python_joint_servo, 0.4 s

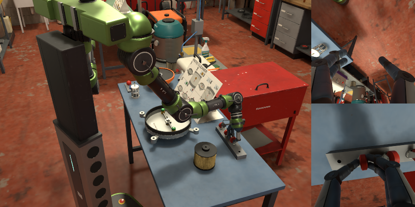R joints 14 27 60 -36 -96 -77, 585 -408 64, 3 4 -100, 48 88 5, 13, tips 0 -16 145, 12 14 146, -12 16 147. L joints 54 9 123 -32 -100 -131, 300 609 271, 13 8 -99, -42 91 2, 74, tips 0 46 146, 12 -45 147, -12 -45 146. Torso joints 776. Base. Camera -536 -1009 1099, 56 62 -55, 73 -68 -2
right.servo_j([0.249, 0.479, 1.052, -0.629, -1.682, -1.342])
right.gripper.move(0.013)
right.move_thumb(0.000, -0.016, 0.145)
right.move_index(0.012, 0.014, 0.146)
right.move_middle(-0.012, 0.016, 0.147)
left.servo_j([0.950, 0.149, 2.144, -0.550, -1.743, -2.286])
left.gripper.move(0.074)
left.move_thumb(0.000, 0.046, 0.146)
left.move_index(0.012, -0.045, 0.147)
left.move_middle(-0.012, -0.045, 0.146)
torso.move(0.776)
base.move(0.000, 0.000, 0.000)

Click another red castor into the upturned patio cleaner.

right.servo_j([0.207, 0.370, 1.358, -0.647, -1.733, -1.612])
right.gripper.move(0.000)
right.move_thumb(0.000, 0.000, 0.138)
right.move_index(0.012, 0.002, 0.141)
right.move_middle(-0.012, -0.001, 0.141)
left.servo_j([0.951, 0.149, 2.145, -0.549, -1.743, -2.287])
left.gripper.move(0.075)
left.move_thumb(0.000, 0.046, 0.145)
left.move_index(0.012, -0.046, 0.147)
